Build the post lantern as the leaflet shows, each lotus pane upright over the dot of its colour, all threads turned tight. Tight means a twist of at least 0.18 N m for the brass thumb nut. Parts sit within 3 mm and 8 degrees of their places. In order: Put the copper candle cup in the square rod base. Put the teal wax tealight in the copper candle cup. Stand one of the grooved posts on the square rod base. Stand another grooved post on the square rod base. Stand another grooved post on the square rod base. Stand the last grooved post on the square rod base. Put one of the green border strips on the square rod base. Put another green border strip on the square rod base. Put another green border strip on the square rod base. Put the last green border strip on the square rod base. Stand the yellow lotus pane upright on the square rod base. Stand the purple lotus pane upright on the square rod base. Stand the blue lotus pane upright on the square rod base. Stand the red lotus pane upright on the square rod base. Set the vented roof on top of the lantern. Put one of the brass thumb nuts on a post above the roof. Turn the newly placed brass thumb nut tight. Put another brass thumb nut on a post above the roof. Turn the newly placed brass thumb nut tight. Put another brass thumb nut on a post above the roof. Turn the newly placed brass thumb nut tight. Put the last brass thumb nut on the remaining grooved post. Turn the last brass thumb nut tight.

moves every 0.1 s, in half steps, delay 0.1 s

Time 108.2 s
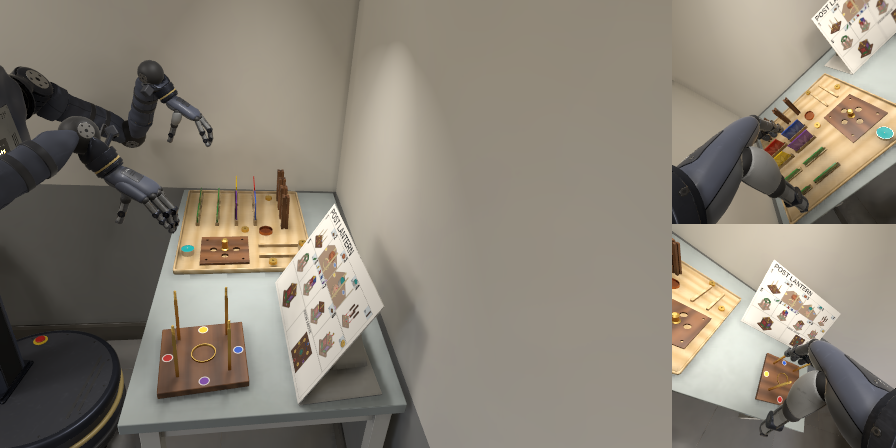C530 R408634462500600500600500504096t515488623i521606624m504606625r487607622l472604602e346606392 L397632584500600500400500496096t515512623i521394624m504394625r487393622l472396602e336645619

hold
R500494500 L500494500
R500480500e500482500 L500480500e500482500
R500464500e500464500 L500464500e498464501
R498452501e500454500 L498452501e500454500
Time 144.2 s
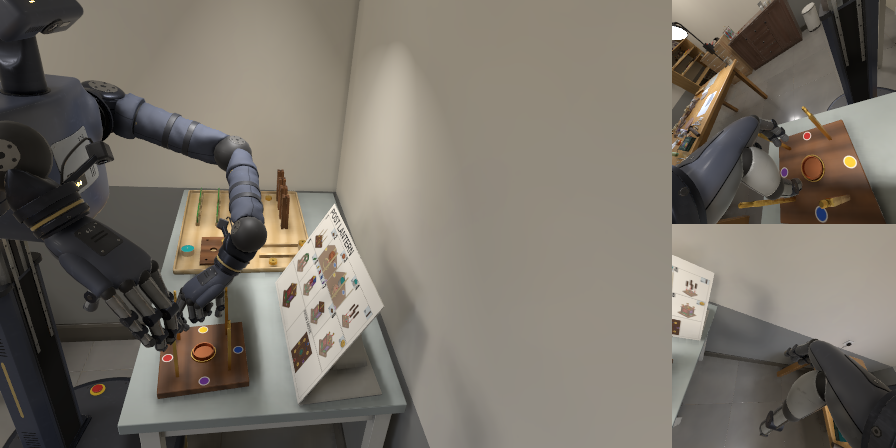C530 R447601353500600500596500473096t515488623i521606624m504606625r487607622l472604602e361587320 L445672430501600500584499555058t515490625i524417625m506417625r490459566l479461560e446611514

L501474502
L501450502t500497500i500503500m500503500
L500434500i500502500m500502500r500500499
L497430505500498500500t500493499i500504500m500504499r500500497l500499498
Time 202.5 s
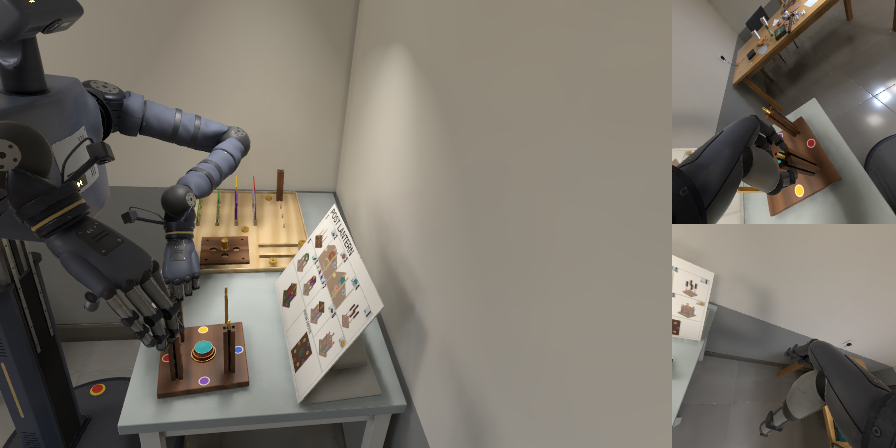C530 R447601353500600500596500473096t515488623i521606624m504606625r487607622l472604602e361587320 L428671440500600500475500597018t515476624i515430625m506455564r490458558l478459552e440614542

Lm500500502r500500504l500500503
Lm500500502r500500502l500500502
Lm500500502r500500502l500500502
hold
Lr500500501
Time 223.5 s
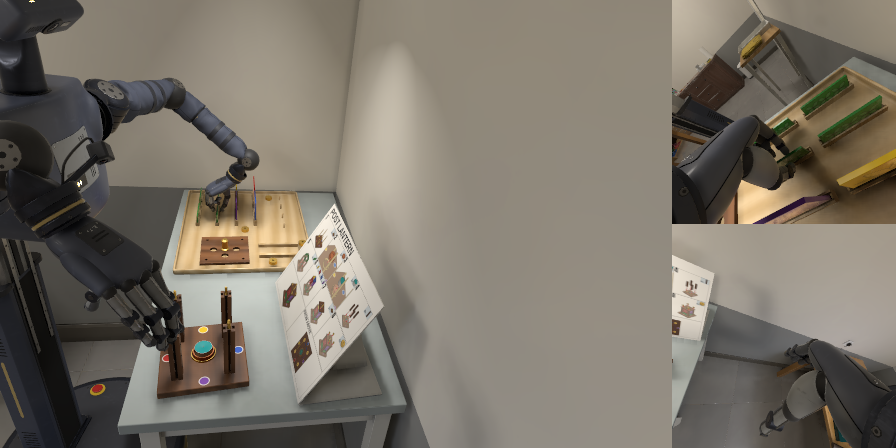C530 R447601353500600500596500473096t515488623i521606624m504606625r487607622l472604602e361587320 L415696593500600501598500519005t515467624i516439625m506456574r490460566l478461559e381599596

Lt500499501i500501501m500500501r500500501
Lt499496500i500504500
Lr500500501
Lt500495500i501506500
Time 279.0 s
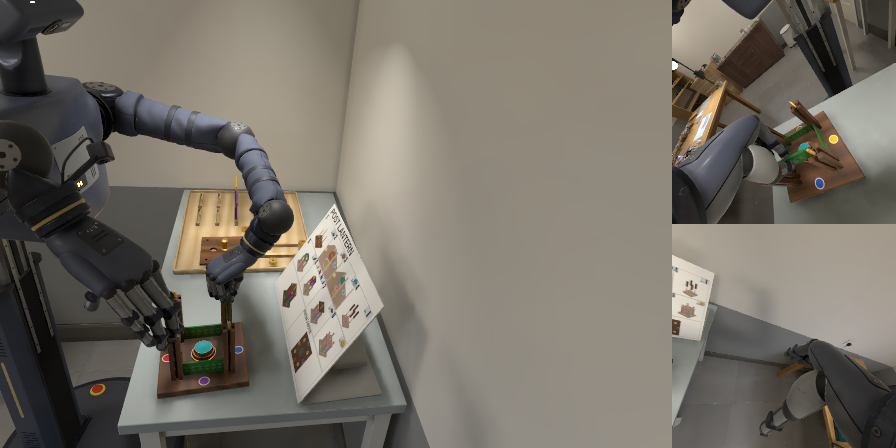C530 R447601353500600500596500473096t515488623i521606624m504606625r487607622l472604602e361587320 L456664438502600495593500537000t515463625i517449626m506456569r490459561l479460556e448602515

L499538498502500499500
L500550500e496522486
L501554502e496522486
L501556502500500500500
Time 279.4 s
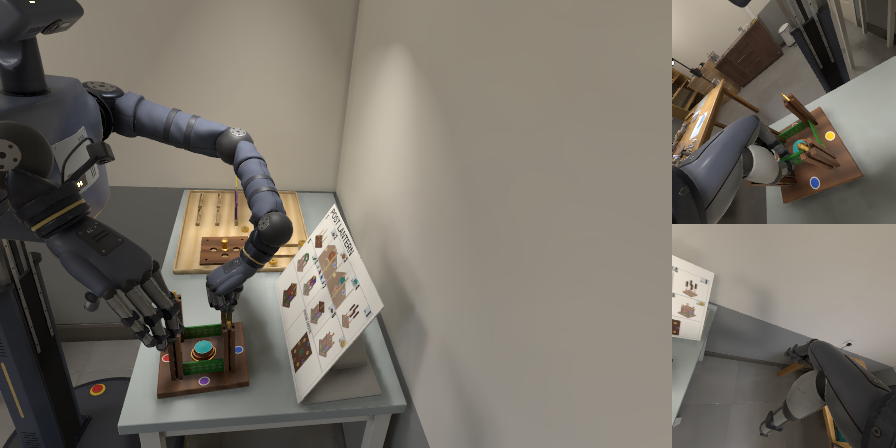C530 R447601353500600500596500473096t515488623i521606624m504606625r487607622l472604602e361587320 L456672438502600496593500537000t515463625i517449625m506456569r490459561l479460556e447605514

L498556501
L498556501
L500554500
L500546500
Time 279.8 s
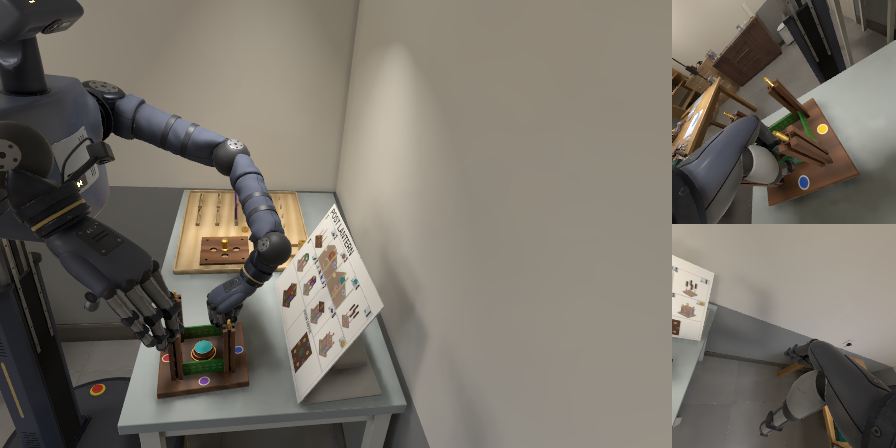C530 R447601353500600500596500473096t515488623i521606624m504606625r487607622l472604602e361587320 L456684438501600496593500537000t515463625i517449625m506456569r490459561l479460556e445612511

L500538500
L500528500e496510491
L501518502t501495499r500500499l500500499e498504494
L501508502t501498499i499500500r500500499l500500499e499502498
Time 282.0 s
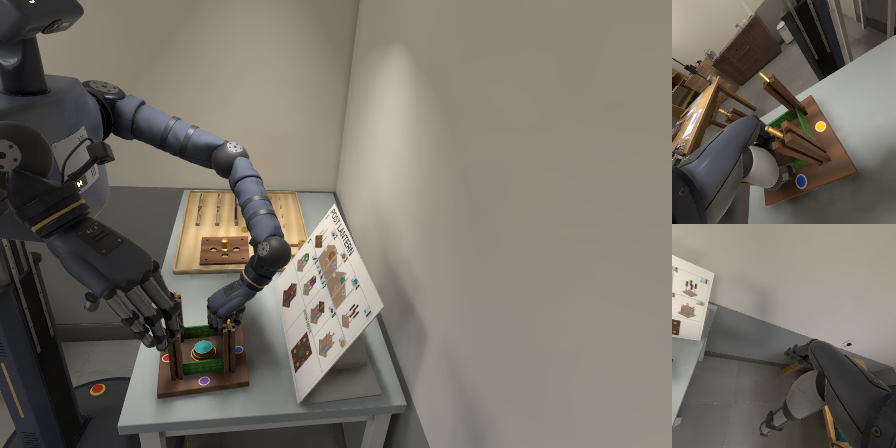C530 R447601353500600500596500473096t515488623i521606624m504606625r487607622l472604602e361587320 L456683438502600496593500537007t515469624i515438625m506456574r490460566l479461560e445612511

L500410500t500502500i500498500e512448513
L498416501e509456510
L499422504501498502500e505462517
L496434526501488502500e502464547
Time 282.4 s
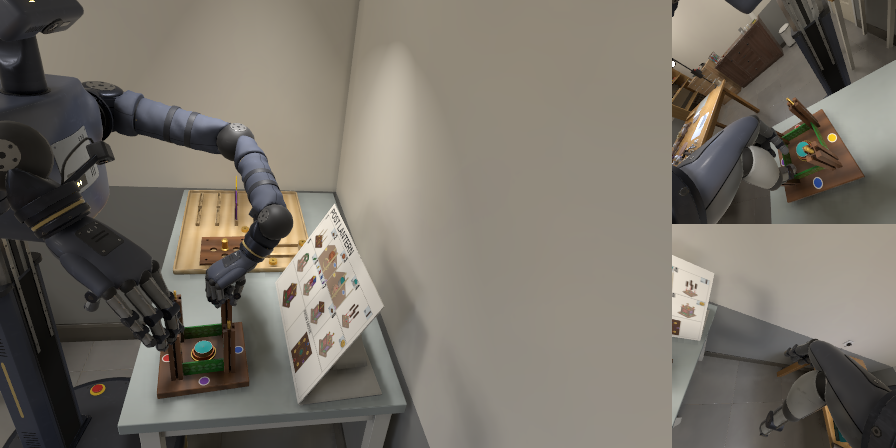C530 R447601353500600500596500473096t515488623i521606624m504606625r487607622l472604602e361587320 L456664437502600496593500537009t515470624i515437625m506456574r490460566l479461560e448601515

L493448551500476500500e498466581
L488464580500468500500e490476606
L483478595501466502500e476484624
L484488599501464502500e467486620
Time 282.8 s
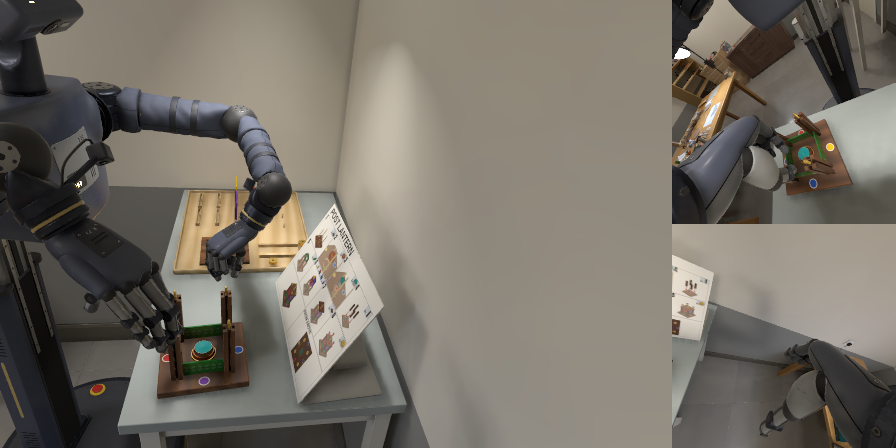C530 R447602353500600500596500473096t515488623i521606624m504606625r487607622l472604602e361587320 L455653445503600497588499548010t515471624i515436625m506456574r490460566l479461560e447594530

L485494595501462502500e456488619
Re500498500 L486496590500462500500e448490611
L486498588501462502500e442496602
L485498586501464502500e436492595
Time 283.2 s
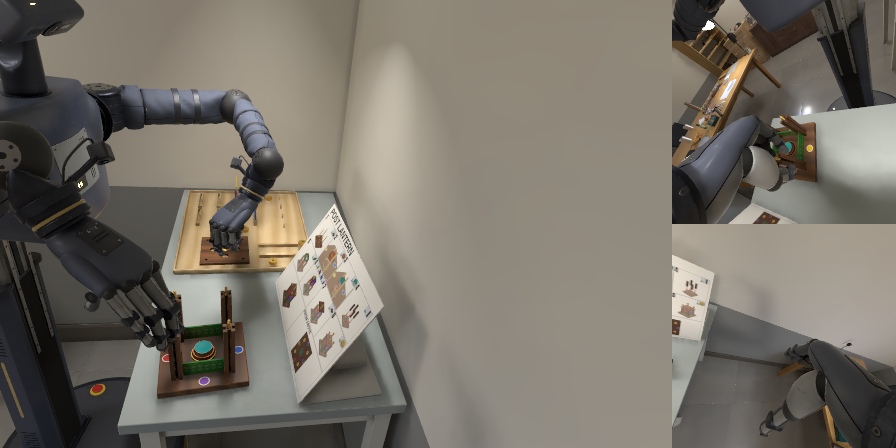C530 R447601353500600500596500473096t515488623i521606624m504606625r487607622l472604602e361588320 L451650468503600497568500573010t515471624i515436625m506456574r490460566l479461560e438592556

L485504586501464502500e430496588
L487502584500462500500e424496582
L489502584500462500500e420494574
L488502582501464502500
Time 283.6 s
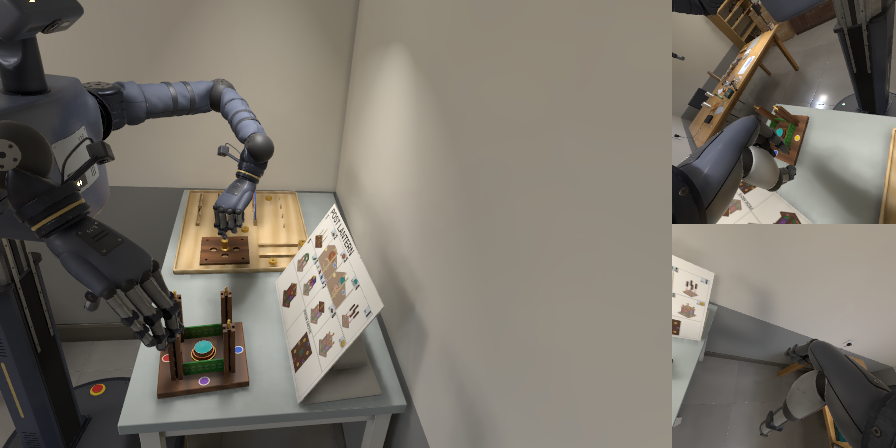C530 R447601353500600500596500473096t515488623i521606624m504606625r487607622l472604602e361587320 L448651487503600498545500589010t515471624i515436625m506456574r490460566l479461560e422590576

L488502580501464502500
L488504580502462501500
L488504580502462499500
L487504578500464500500
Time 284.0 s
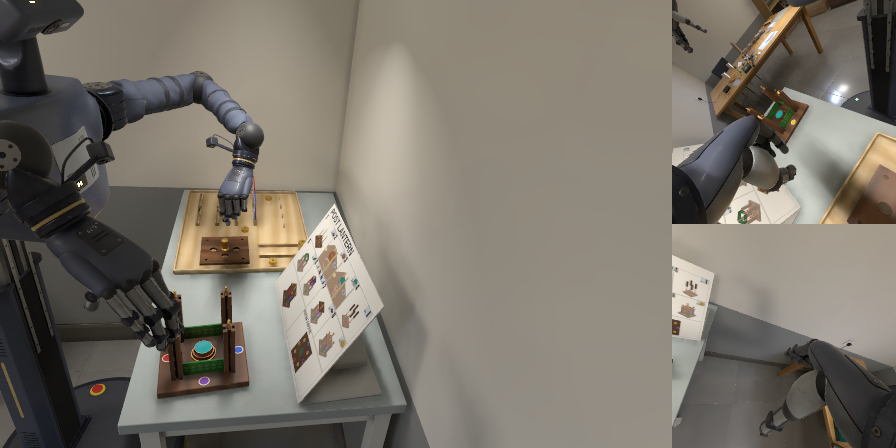C530 R447601353500600500596500473096t515488623i521606624m504606625r487607622l472604602e361587320 L446651505503600499518500598010t515471624i515436625m506456574r490460566l479461560e403590589

L487504578500464500500
L489504577501462502500
L488504575501462502500
L488504575500464500500
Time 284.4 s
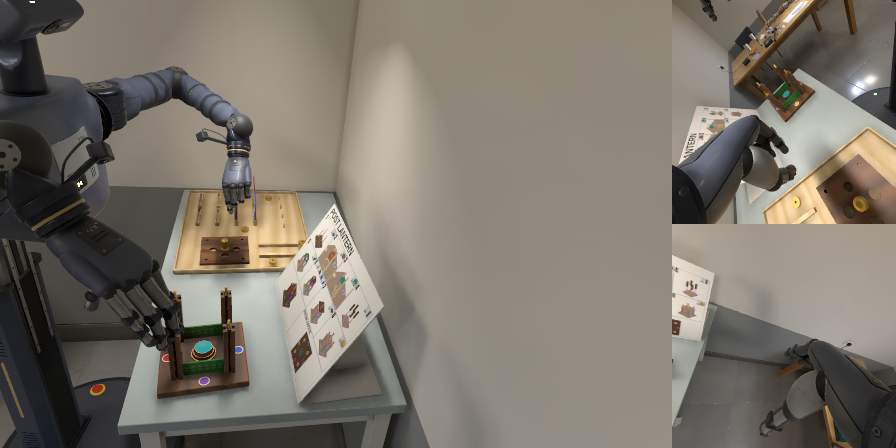C530 R447601353500600500596500473096t515488623i521606624m504606625r487607622l472604602e361587320 L443652522503600500490500599010t515471624i515436625m506456574r490460566l479461560e383591596

L489504577500464500500
L487504578501462502500
L487506578501462502500
Re500498500 L489506577500464500500e429502496
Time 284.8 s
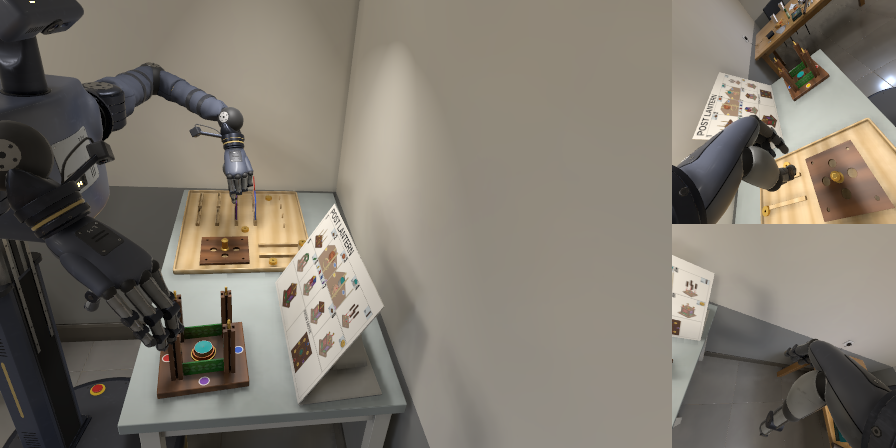C530 R447601353500600500596500473096t515488623i521606624m504606625r487607622l472604602e361587320 L440653539502600500462500593010t515471624i515436625m506456574r490460566l479461560e364590598

L489504577500464500500e434502492
L489504577500462500500e437502489
L487506578502462501500e441502488
L487506578502462499500
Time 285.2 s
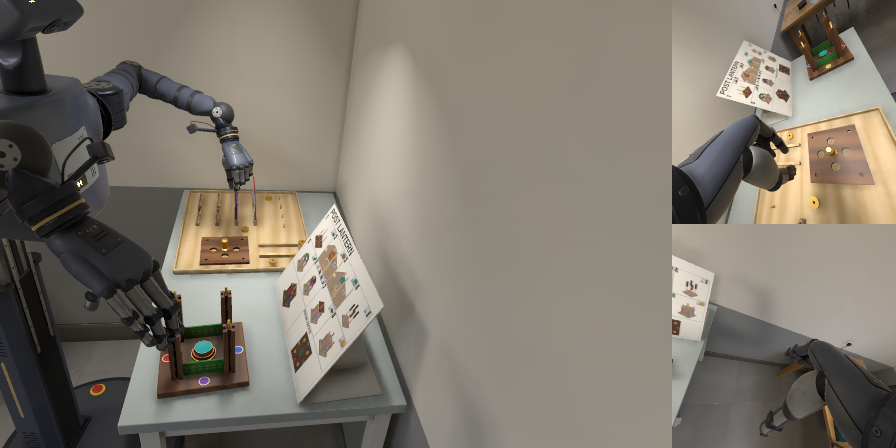C530 R447601353500600500596500473096t515488623i521606624m504606625r487607622l472604602e361587320 L438654556502600500438501578010t515471624i515436625m506456574r490460566l479461560e350590596

L488506580500464500500
L488508582500464500500
L488508582500462500500
L488510582500462500500
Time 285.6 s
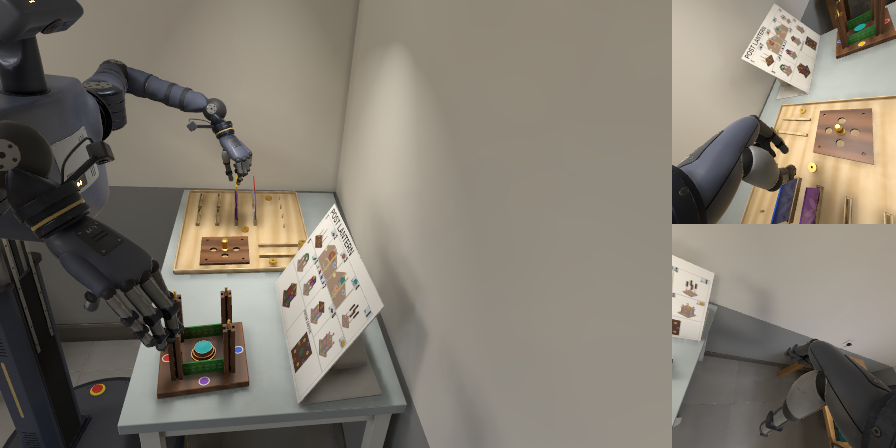C530 R447601353500600500596500473096t515488623i521606624m504606625r487607622l472604602e361587320 L435655573501600501419500558010t515471624i515436625m506456574r490460566l479461560e339590594

L487510584501462502500
L487512586501462502500e482500494
L487514586500464500500e484502496
L486518588500464500500e489500497
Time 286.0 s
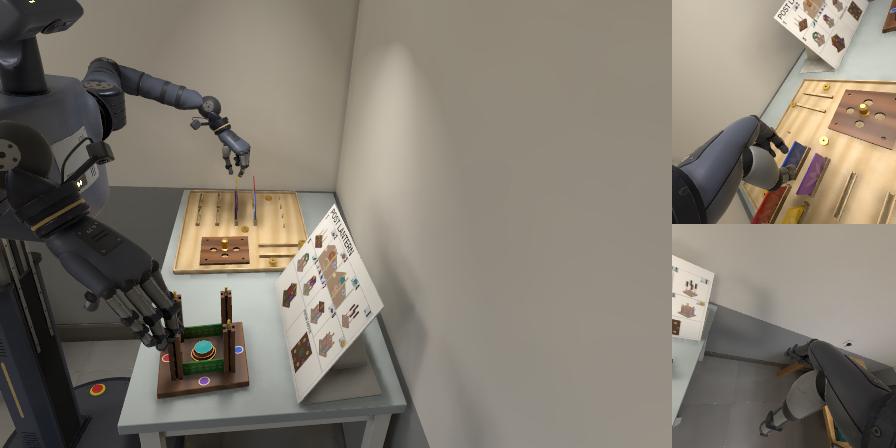C530 R447601353500600500596500473096t515488623i521606624m504606625r487607622l472604602e361587320 L432658592500600501405500532010t515471624i515436625m506456574r490460566l479461560e334589592

L486522590500462500500e496500501
L486530590500462500500e503500503
L488538588502464499500e510502506
Re502500499 L490546573502468499500e516504506
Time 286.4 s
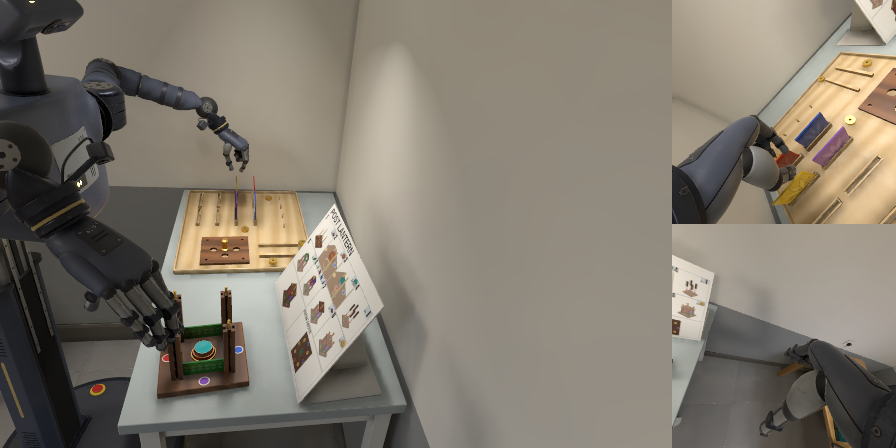C530 R447601353500600500596500473096t515488623i521606624m504606625r487607622l472604602e361587320 L429663611500600500400500505010t515471624i515436625m506456574r490460566l479461560e333589591

L491550554500472500500
L495544530500480500500
L499532513502488499500
L501516502
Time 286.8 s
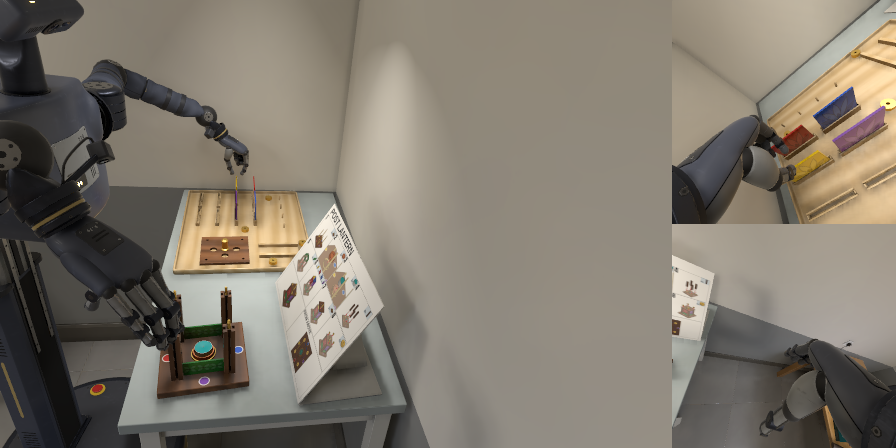C530 R447601353500600500596500473096t515488623i521606624m504606625r487607622l472604602e361587320 L427672623500600499401500485010t515471624i515436625m506456574r490460566l479461560e337590593

hold
hold
L498500501
hold
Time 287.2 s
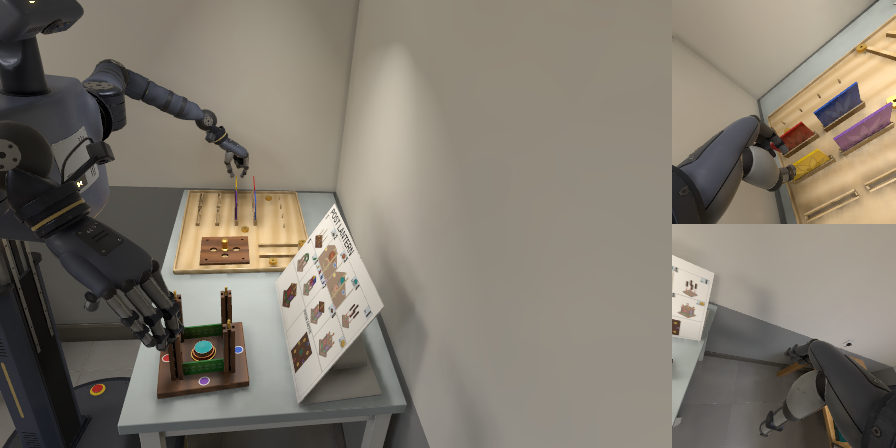C530 R447601353500600500596500473096t515488623i521606624m504606625r487607622l472604602e361587320 L427675624500600500402500482010t515471624i515436625m506456574r490460566l479461560e338590593

hold
L498512501
L494524500498498501500
L496528501
L496526501t500497500i500502500
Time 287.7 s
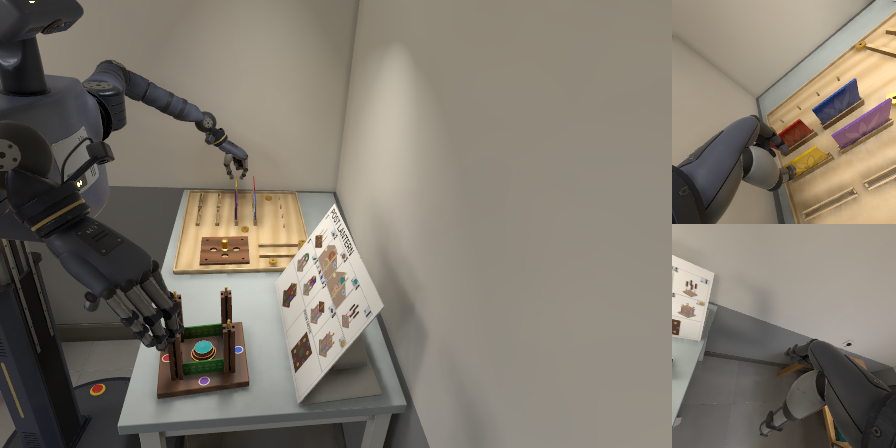C530 R447601353500600500596500473096t515488623i521606624m504606625r487607622l472604602e361587320 L426678624500600500402500481010t515471624i515436625m506456574r490460566l479461560e339591593

L498522501t501495499m500500499l500500499
L500518500t500498500m499500500l500501500
Lt500497499i500502499m500500499l500500499
L500502500t500497499i500503499m500500498r500499498l500500498
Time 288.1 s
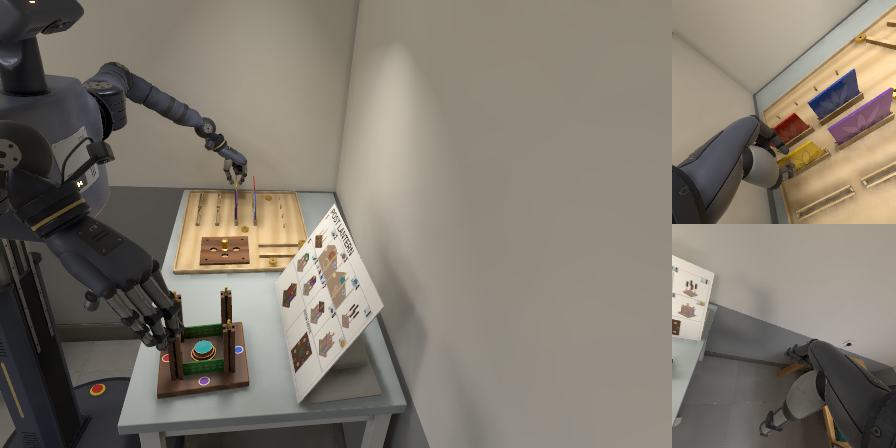C530 R447601353500600500596500473096t515488623i521606624m504606625r487607622l472604602e361587320 L426683624500600500402500481005t515467624i516438625m506456574r490460566l479461559e341592594

Lt500499500i500501500m500500501r500499500l500499500
Lt500498500i500502500m500500499r500499499l500500499
Lt500498501i500501501m500500502r500500502l500500502
Li500502501
Lt500497501i500503501
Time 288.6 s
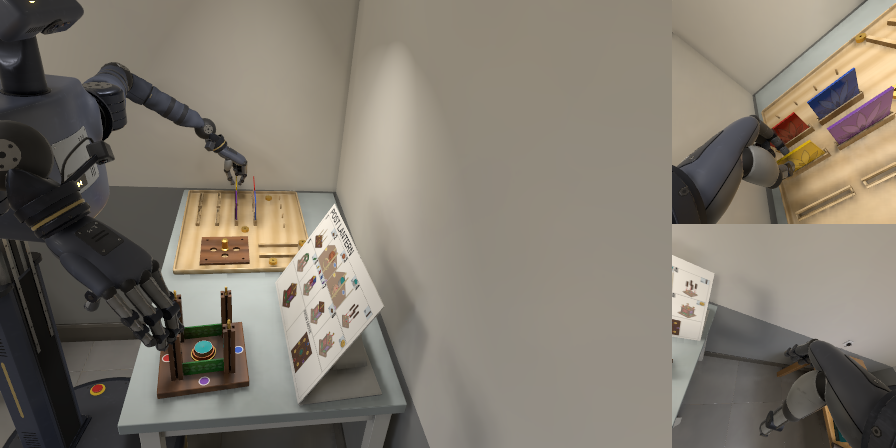C530 R447601353500600500596500473096t515488623i521606624m504606625r487607622l472604602e361587320 L426683624500600500402500481001t515465624i516441625m506456573r490459565l478461558e341592594

Lt500496500i501505500
Lt500495500i501506500l501500500
Lt500495500i501506500
Lt500497499i500503499r500500499
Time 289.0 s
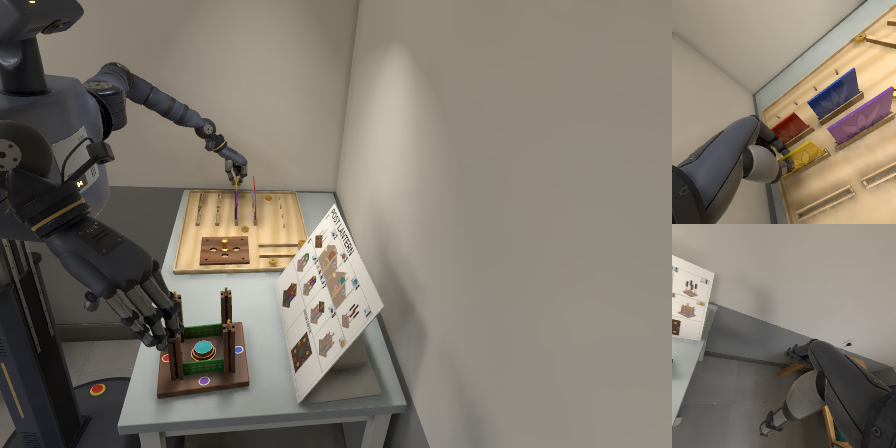C530 R447601353500600500596500473096t515488623i521606624m504606625r487607622l472604602e361587320 L426683624500600500402500481000t515462625i516444626m506456574r490460566l478461560e341592594

Lt500496498i500505498m500500497r500500497l500500498
Lt500495498i500504498l500500497
Li500501499m500500497r500500497
Li500500499m500500497r500500497l500500498
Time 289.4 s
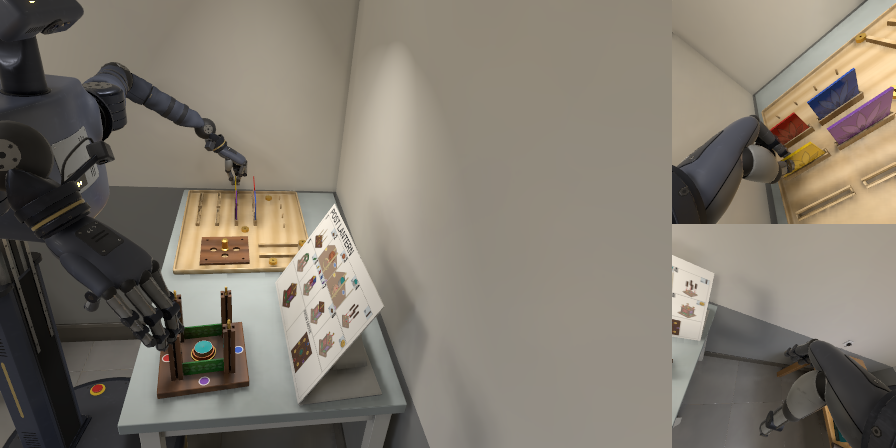C530 R447601353500600500596500473096t515488623i521606624m504606625r487607622l472604602e361587320 L426683624500600500402500481000t515463625i516448626m506456572r490460564l479461558e341592594

hold
Lt501494498i500500499m500500498r500499498l500499498
hold
L500488500
